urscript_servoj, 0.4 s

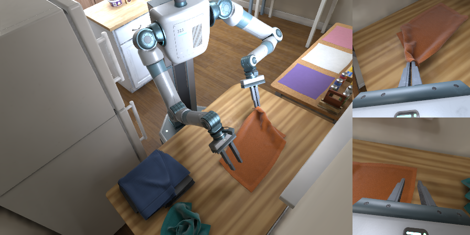R joints 27 -2 -6 101 5 -89 -5, 735 -148 877, 60 14 -78, 24 -97 0, 45. L joints 23 53 -58 139 15 -77 58, 485 215 844, 60 -16 -78, -25 -97 0, 5. Torso joints 753. Base. Camera 1108 -550 1882, -60 23 -76, 49 86 -12
servoj([0.4687, -0.0347, -0.1085, 1.7604, 0.0896, -1.5593, -0.0903]) # right
rq_move(166) # right
servoj([0.4077, 0.9262, -1.0086, 2.4304, 0.2560, -1.3513, 1.0203]) # left
rq_move(245) # left
set_torso([0.753])
set_base([0.000, 0.000, 0.0000])

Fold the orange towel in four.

servoj([0.6445, -0.0791, -0.1112, 1.3235, 0.0707, -1.3548, -0.1067]) # right
servoj([0.3819, 0.9267, -1.0179, 2.4001, 0.2377, -1.3165, 1.0186]) # left
rq_move(242) # left
set_torso([0.755])
set_base([0.000, 0.000, -0.0001])
